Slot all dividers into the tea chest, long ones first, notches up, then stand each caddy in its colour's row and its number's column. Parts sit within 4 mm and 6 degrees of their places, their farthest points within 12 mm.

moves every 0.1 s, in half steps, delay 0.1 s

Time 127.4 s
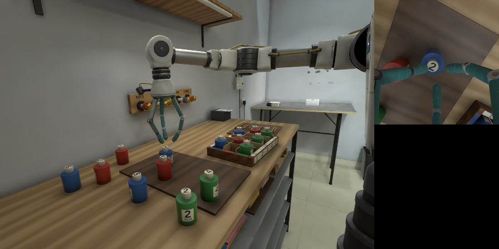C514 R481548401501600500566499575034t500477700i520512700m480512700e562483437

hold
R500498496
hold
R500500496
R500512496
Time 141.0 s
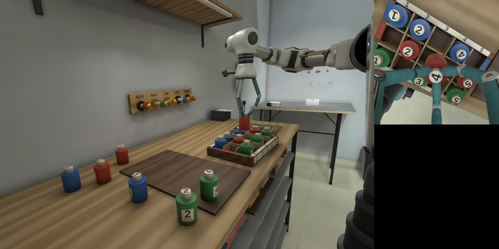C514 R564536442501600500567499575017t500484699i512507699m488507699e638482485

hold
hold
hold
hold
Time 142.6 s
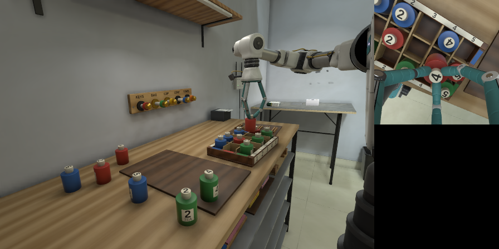C514 R570541446501600499567500575017t500484699i512507699m488507699e647484485

R500572496
R502556498i490494496m512494495
R500540496t500507498i493495497m509495497
Rt500502499i497498499m503498499
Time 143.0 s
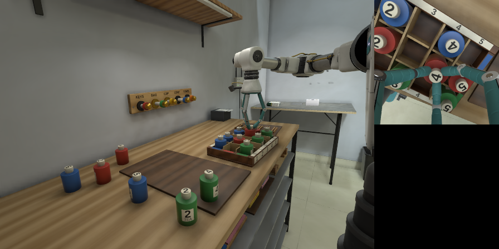C514 R570553446501600499566500575017t500484699i512507699m488507699e649489485

Rt500499500i500501500m499500500
Rt500499500i501501500m499500500
R500496498t500498500i501501500m498501500
Rt500498500i502501500m498501500
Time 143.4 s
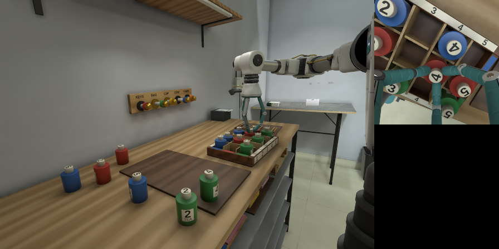C514 R570556446501600499567500575020t500482699i513508699m486508700e649490485

Rt500495500i506503500m494503500
Rm495503500
hold
R498494496
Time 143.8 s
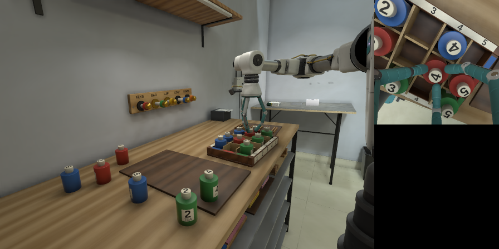C514 R570556446501600499566500575032t500477699i519511699m481511700e649490485

R497478492
R489458481i501500500
R474446454
R456448422e420478500
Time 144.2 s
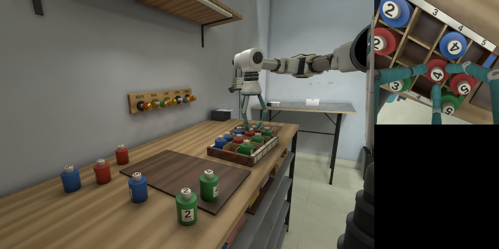C514 R570552445501600499567500575033t500477699i520511699m480511700e648489485

R438462395
R427478380
R424492370
R422496367
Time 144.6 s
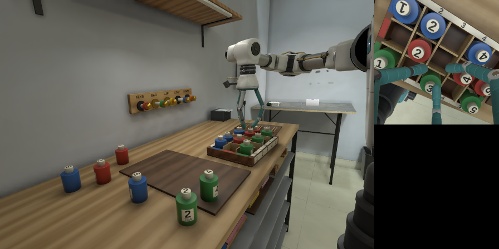C514 R560547430501600500566499575034t500477699i520511699m480511700e632486484

R422498367500500502500
R422498367
R424500368e365496437
R424500368e369494429
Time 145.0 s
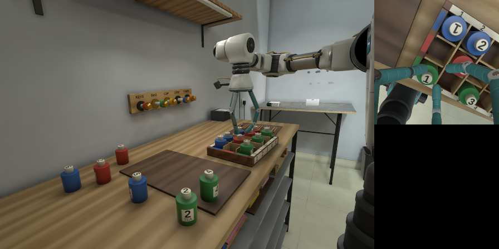C514 R548547410501600500566499575034t500477699i520511699m480511700e607486477

R424500368
R422500367
R422500367
R422500367
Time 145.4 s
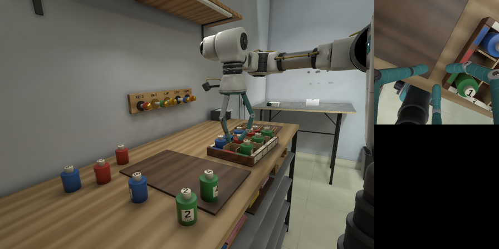C514 R536547390501600500566499575034t500477699i520511699m480511700e586485465

R422500367
R422500367
R424500370
R428500376500500504500
